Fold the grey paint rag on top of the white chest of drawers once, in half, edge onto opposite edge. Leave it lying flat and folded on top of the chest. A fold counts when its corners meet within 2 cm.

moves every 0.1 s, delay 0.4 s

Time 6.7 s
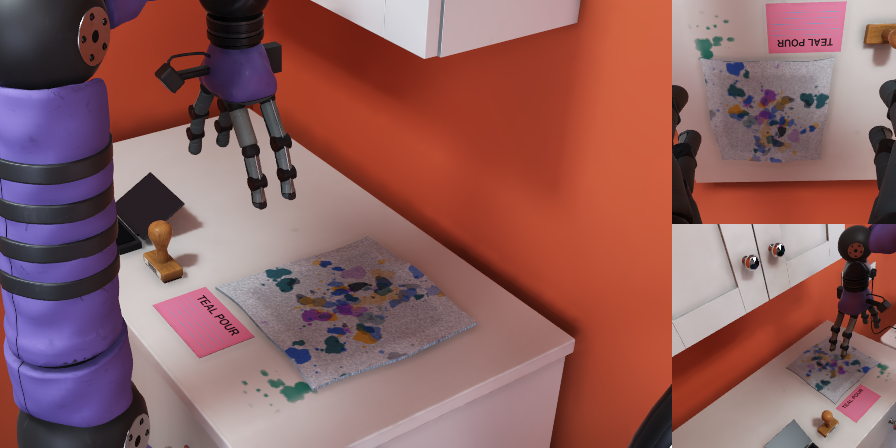C531 R475634502500600500443500582126t518426647i518574647m482574647r482426647e447566424

hold
R505507498500501500500t500506500i500494500m500494500r500506500
R514518494501503500500t500512500i500489500m500489500r500511500
R520525492501504501500t500511500i500489500m500489500r500511500
R521526491501505501500t500509499i500490499m500490499r500510499
R520526491501504501500t500506500i500489500m500489500r500511500
R521526491501504500500t500505500i500489500m500489500r500511500
R521526492501504500500t500505500i500488500m500488500r500512500
R521526492501505500500t500507500i500489500m500489500r500511500
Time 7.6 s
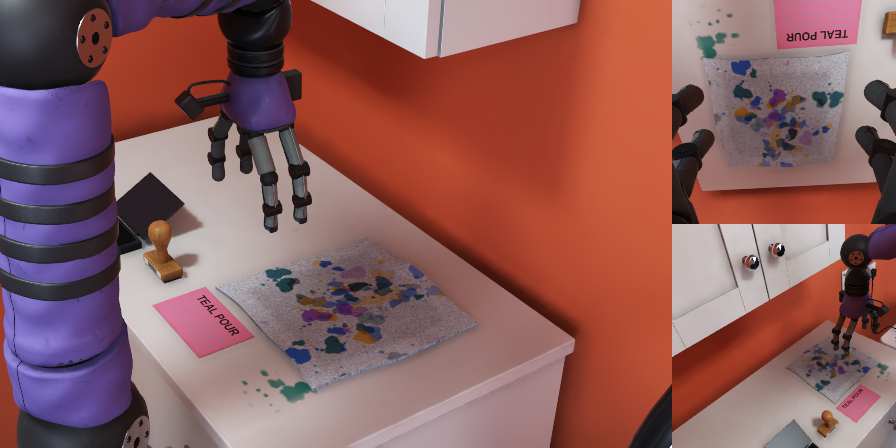C531 R481643499499600501447499585108t518438647i518562647m482562647r482438647e448566424

R520526491501505500500t500508500i500489500m500489500r500511500
R521526491501504500500t500508500i500488500m500488500r500512500
R521526492501504501500t500509500i500488500m500488500r500512500
R521526491501505501500t500509500i500488500m500488500r500512500
R520526491501505500500t500509500i500495500m500495500r500505500
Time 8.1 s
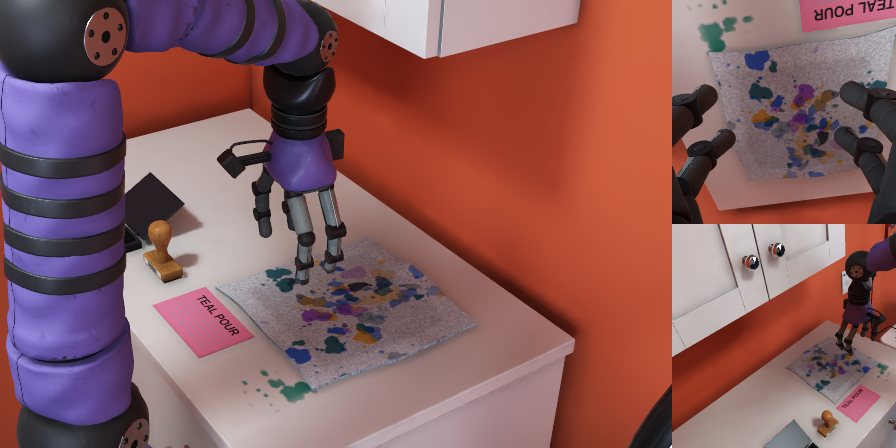C531 R492657494498600503455497589081t518448647i518545647m482545647r482455647e450566426

R520526491501504500500t500511500i500494500m500494500r500506500
R520526492501504500500t500512500
R520526492501504500500t500505499i500490498m500490498r500510498
R515519493501503500500t500516495i500475491m500475491r500525491
R507508497t500503499i500498499m500498499r500502499
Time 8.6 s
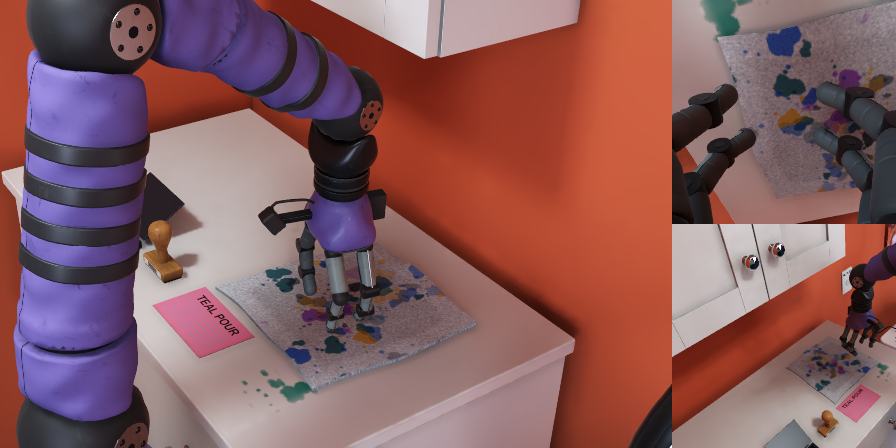C531 R503672489497600505462494592052t518463647i518530647m482530647r482470647e455567433

Rt500499501i500509502m500509502r500491502
hold
hold
hold
R498505500
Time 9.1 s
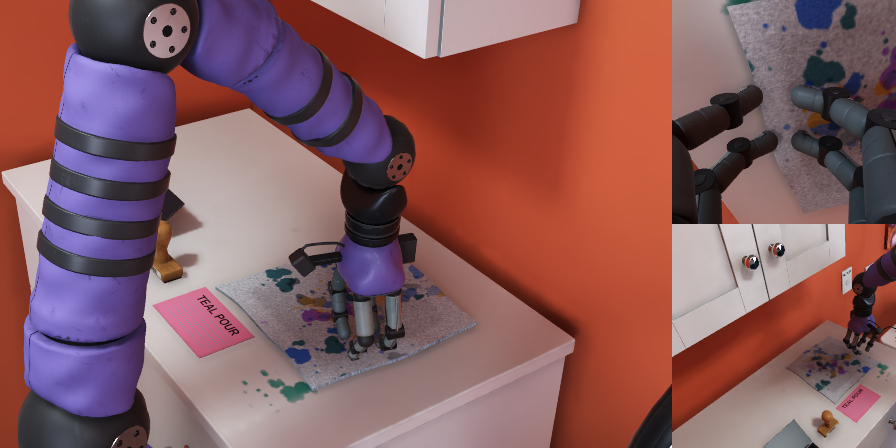C531 R510681486497600507467493594023t518477645i518516644m482516644r482484644e461569439

R497512500
R497514500
R498513500
R498508500
hold
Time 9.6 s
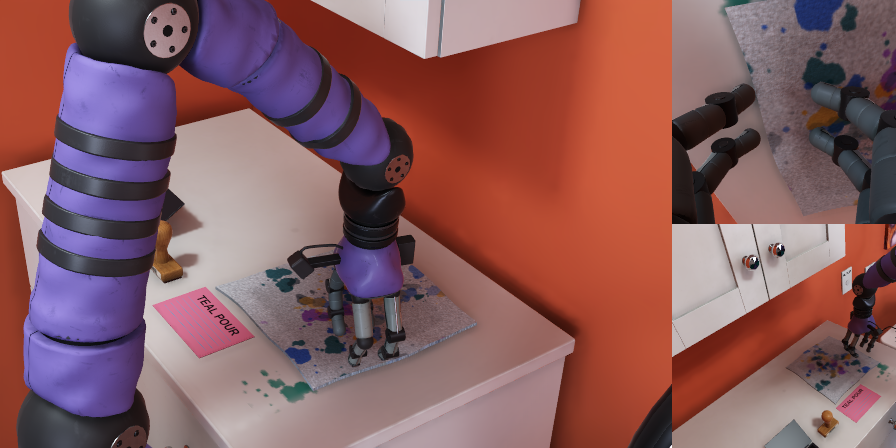C531 R510683486497600507467493594038t518473646i518527646m482527646r482473646e461569439

Ri500499500m500499500r500501500
Rt500504500i500494499m500494499r500506499
Rt500507498i500488497m500488497r500512497
Rt500509498i500487497m500487497r500513497
Rt500507498i500489497m500489497r500510497
Rt500505500i500493499m500493499r500507499
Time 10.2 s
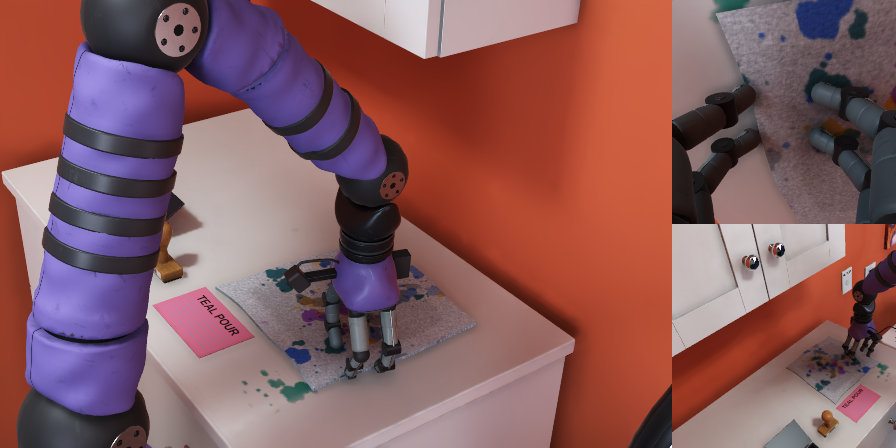C531 R509687486498600506467493594037t518474646i518527646m482527646r482473646e463570442

Rt500504500i500495499m500495499r500505499
Rt500504500i500496500m500496500r500504500
Rt500504500i500495500m500495500r500504500
Rt500503500m500495499r500505499
Rt500504500i500495499m500494499r500506499
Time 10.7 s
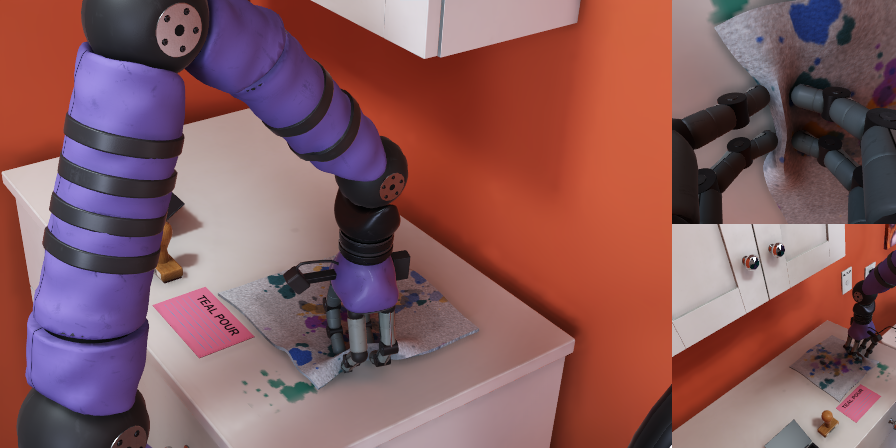C531 R509688486497600506467493594012t518484644i518512643m482512643r482488643e463570442

Ri500495498m500494498
Rt500504499i500494498m500493498r500507498
R499500501499499499500t500504499m500492498
R497495504493498497500
R495489507486498494500t500504499i500493498m500492497r500508497
R494487510483498492500t500505499m500492497
R493488511483497492500
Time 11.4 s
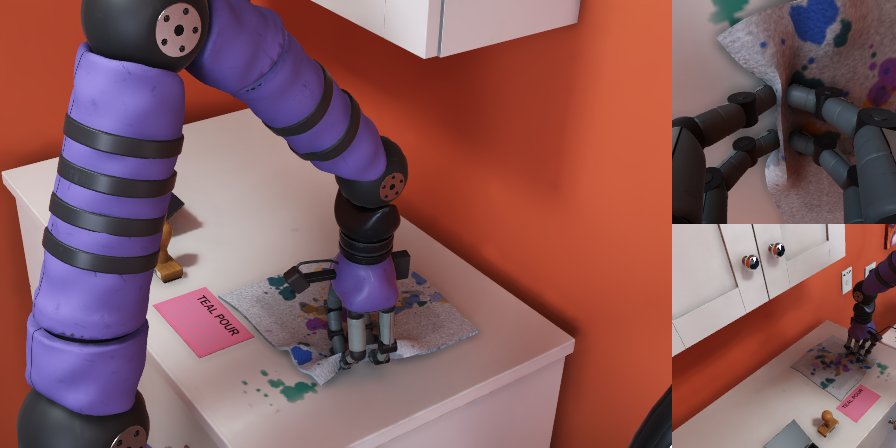C531 R509687486497600507467493594004t518489644i518509644m482510644r482490644e463570442

R492490512483496492500t500506498i500493498m500492497r500509497
R491491513483496492500i500492497m500491497r500510497
R490493514484496492500
R489494515484495492500t500507497
R486494518484493492500r500511495e487514532
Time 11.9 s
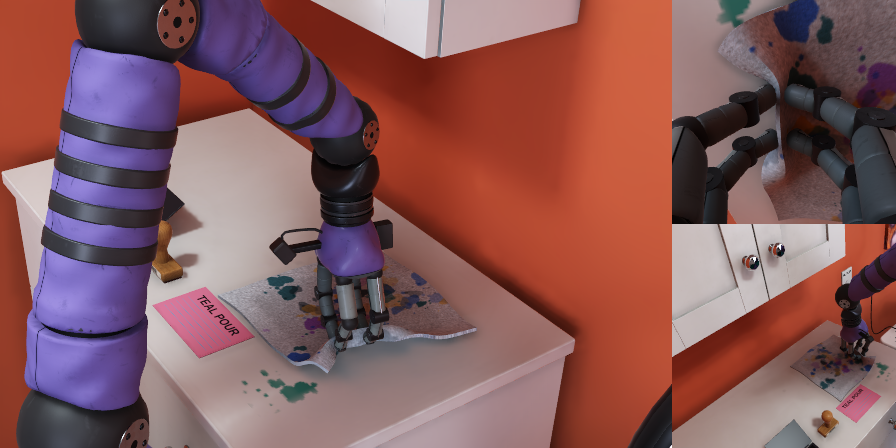C531 R507682489507598483463519591003t518489645i518508644m482509645r482490645e460571448

R484495521485492492500e484516532
R481496525487491491500
R480497526488490492500
R486498517493493495500
R495500506
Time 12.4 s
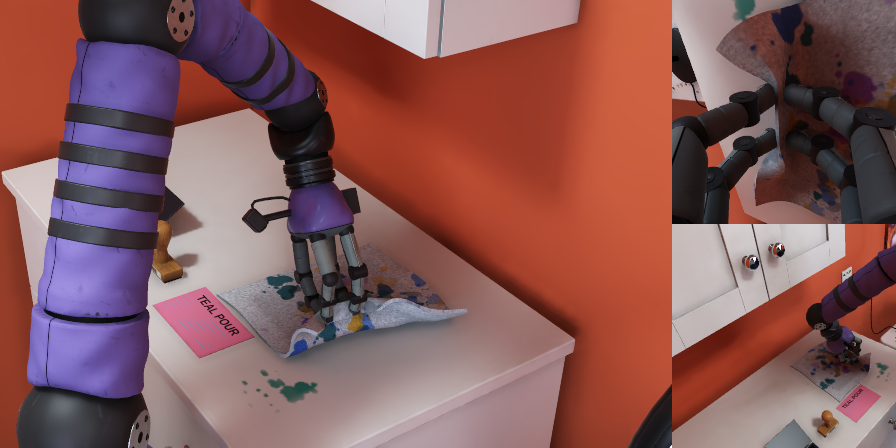C531 R502678497523586455460551576002t518489646i518507644m482508645r482489646e456577464

hold
R500500500500500500500
hold
hold
hold
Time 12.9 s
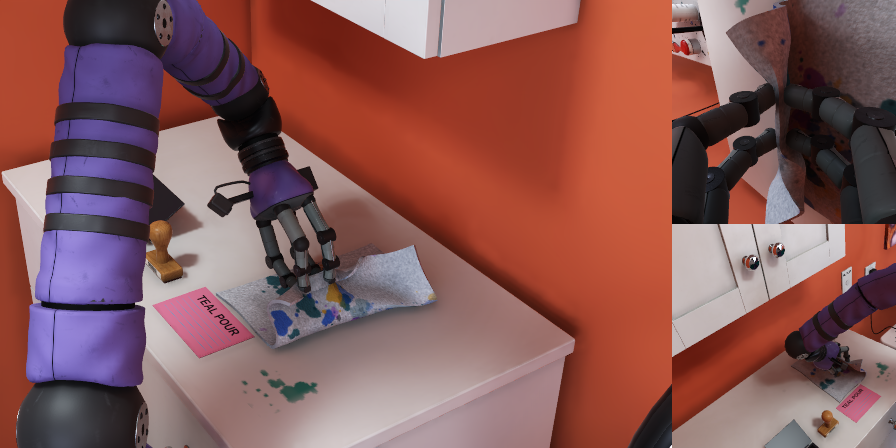C531 R495676507539574445458567561002t518489646i518507644m482508645r482489646e450584475

R488502514500493500500
R475504527500487500500
R472506529500487501500
R479507523501491501500
R484509518502494501500
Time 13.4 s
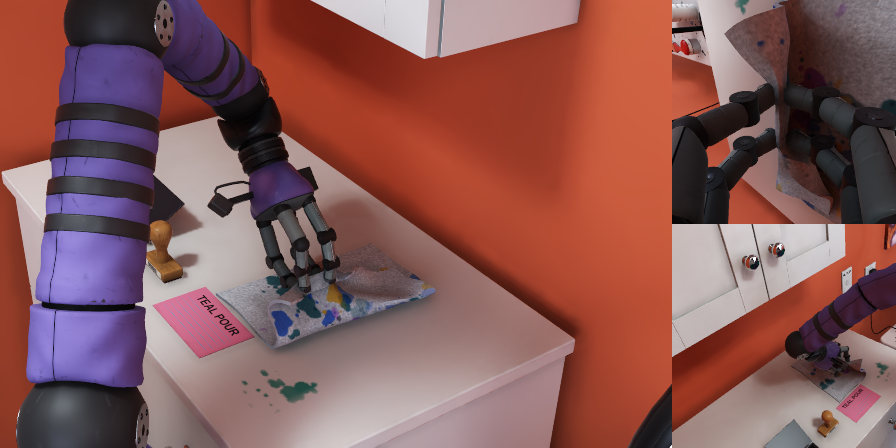C531 R495676507539574445458567561002t518489646i518507644m482508645r482489646e450584475

R487510514502496502500
R493506507
hold
R500500500
hold
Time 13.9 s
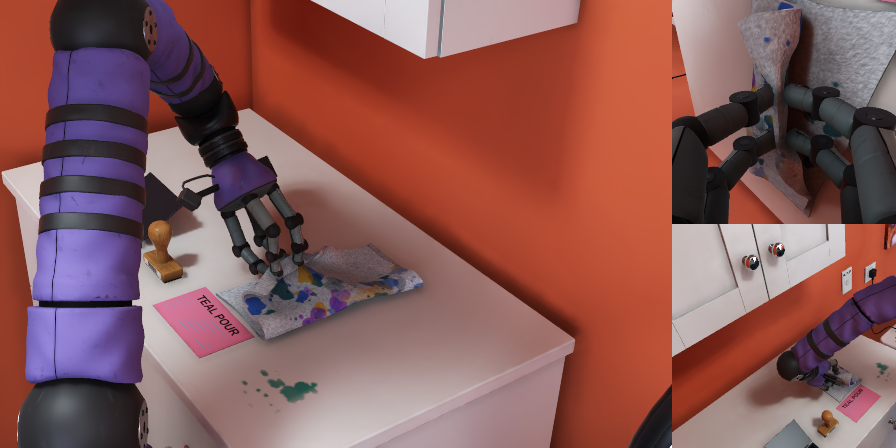C531 R484680521547575454446566553002t519489646i518507644m482508645r482490646e445587480

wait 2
Rt500501499i500499500m500498499r500504498
Rt500491501i500511502m500510501r500492500
Rt500484501i500519503m500518502r500484501
Rt500485501i500519502m500518502r500483501
Ri500512501r500489501
Ri500505500m500505500
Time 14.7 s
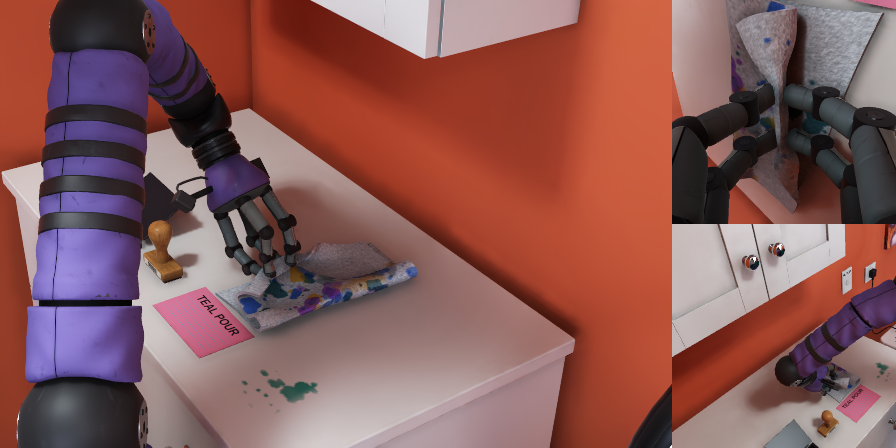C531 R482682523547577456444564553003t519489646i518508644m482509645r482489646e445588481

hold
R498499502
R488494515
R478487529500501500500t500498500i500502500m500502500r500498500
R473480532501505501500
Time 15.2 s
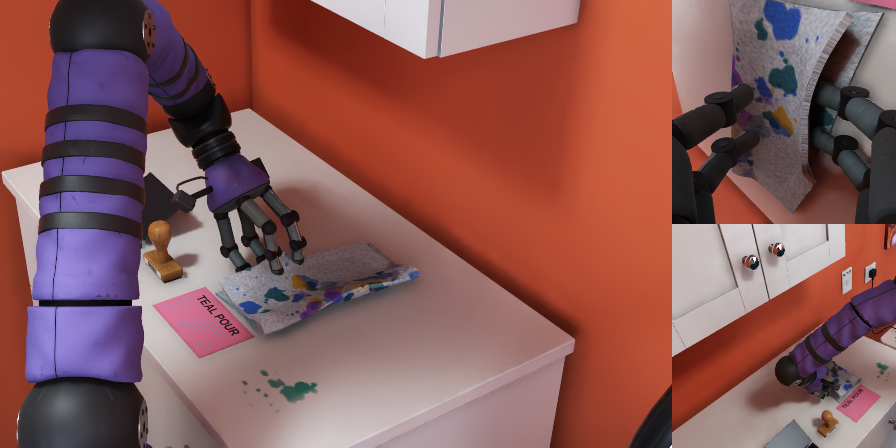C531 R482682523547577456444564553040t519472647i518527647m482527647r482473647e445588481

R473474527501508502500i500502500m500502500r500498500
R475467518501509502500t500494500i500507500m500507500r500493500
R479464511501508501500t500492500i500508500m500508500r500492500
R488476504501505500500
R496492501
